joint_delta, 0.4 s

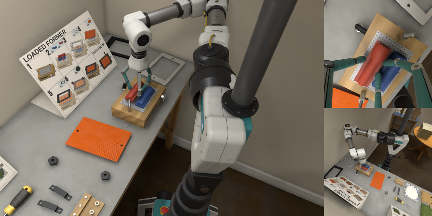R joints 77 100 -83 132 -94 83 51, 276 -382 86, -1 -1 -100, -95 32 0, 40, tips 0 -39 199, 17 11 199, -18 10 198. Torso joints 348. Base. Camera 186 442 930, -2 -66 -75, -99 -7 9

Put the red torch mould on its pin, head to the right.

R490497489497487483501484t500513498i498490498m501493499
